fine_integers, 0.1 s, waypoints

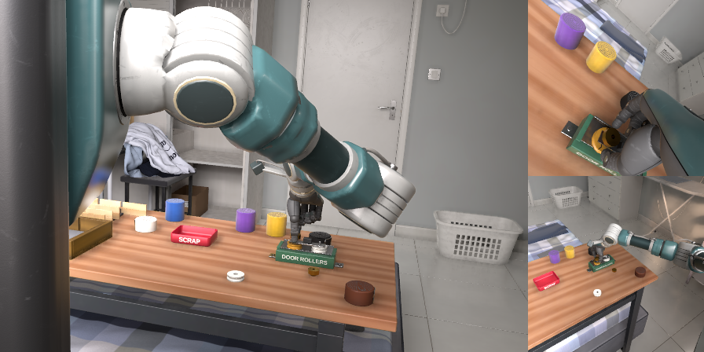R 640 -388 64, 0 0 -100, 95 -33 0, 19, tips 15 23 124, 15 70 125, 6 44 75, -10 40 66, -21 39 59. Camera -478 -177 432, 97 -11 -20, -10 -99 6
63989,-38808,6441,-25570,-18229,-37,1891,1459,2287,12413,1511,7000,12504,635,4356,7457,-968,4040,6603,-2109,3933,5934

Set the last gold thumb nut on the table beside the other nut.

64016,-38803,6461,-25615,-18259,-2,1352,1460,2688,12413,1506,6604,12503,629,4357,7467,-969,4038,6606,-2052,3854,5870
